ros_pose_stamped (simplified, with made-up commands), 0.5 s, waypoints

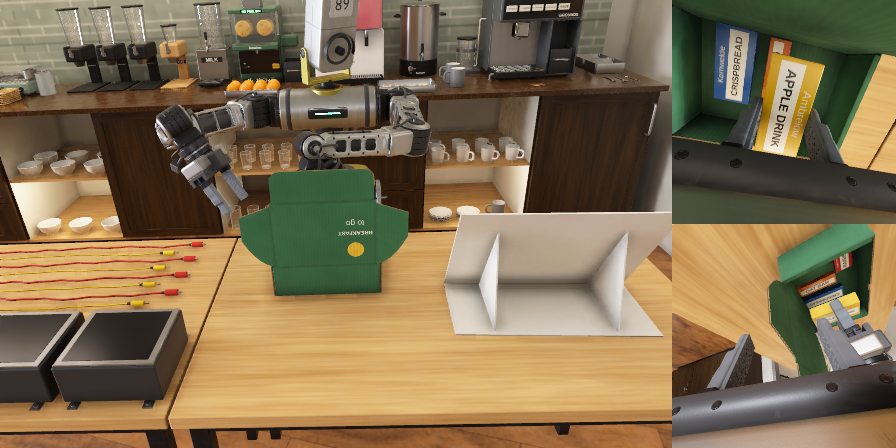R 575 -204 248, 14 52 -85, -96 27 1, 71. L 508 -32 133, 13 1 -99, -1 -100 -1, 45. Base. Camera 1588 48 702, -89 -2 -46, 0 100 -4
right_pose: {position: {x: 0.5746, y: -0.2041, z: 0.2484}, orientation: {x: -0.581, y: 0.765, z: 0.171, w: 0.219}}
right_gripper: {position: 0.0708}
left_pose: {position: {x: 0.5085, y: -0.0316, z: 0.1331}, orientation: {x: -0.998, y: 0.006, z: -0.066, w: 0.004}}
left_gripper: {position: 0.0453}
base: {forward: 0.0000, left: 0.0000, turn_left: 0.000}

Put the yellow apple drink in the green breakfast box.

right_pose: {position: {x: 0.5742, y: -0.2037, z: 0.2483}, orientation: {x: -0.584, y: 0.763, z: 0.168, w: 0.220}}
left_pose: {position: {x: 0.5182, y: -0.0753, z: 0.1236}, orientation: {x: -0.998, y: 0.006, z: -0.068, w: 0.002}}
left_gripper: {position: 0.0353}
